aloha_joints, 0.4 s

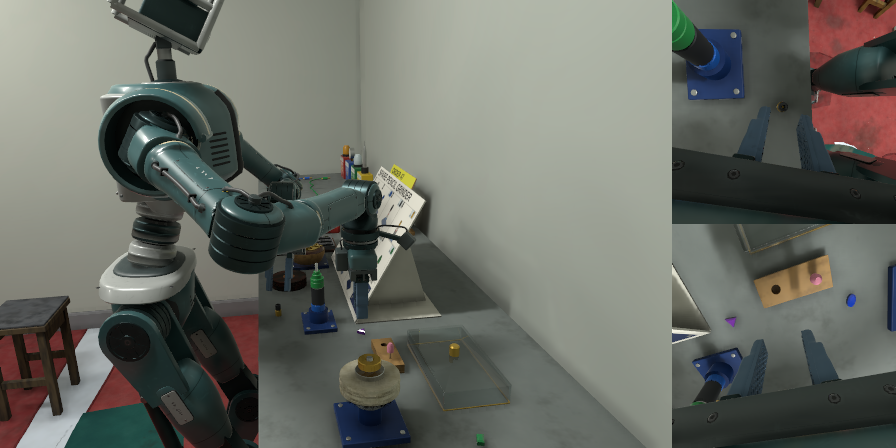R joints 61 56 -76 116 -108 88 59, 390 -228 901, -1 0 -100, 0 -100 0, 38. L joints 42 30 -83 129 -129 75 -8, 227 -20 864, -8 -43 -90, -98 18 1, 30. Torso joints 439. Base. Camera 294 -1113 1320, 6 96 -28, 100 -7 -3
[0.737, 0.523, -1.441, 2.248, -2.257, 1.311, -0.146, 0.28, 1.072, 0.973, -1.328, 2.024, -1.885, 1.535, 1.027, 0.35, 0.439, 0.000, 0.000, 0.000]

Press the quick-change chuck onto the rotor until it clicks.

[0.692, 0.474, -1.483, 2.152, -2.323, 1.257, -0.170, 0.28, 1.072, 0.973, -1.329, 2.024, -1.885, 1.535, 1.027, 0.35, 0.439, 0.000, 0.000, 0.000]
